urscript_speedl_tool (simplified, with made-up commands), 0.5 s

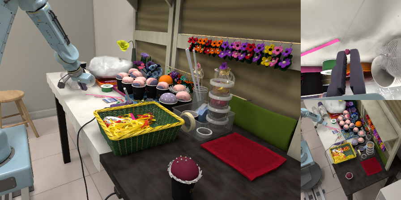R -329 301 948, 18 90 39, -91 0 41, 7. Camera 335, 2 35 94, 100 -5 0

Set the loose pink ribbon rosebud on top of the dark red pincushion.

speedl(in_tool([-0.019, 0.000, -0.042, 0.00, 0.00, 0.00]), a=5)
rq_move(233)
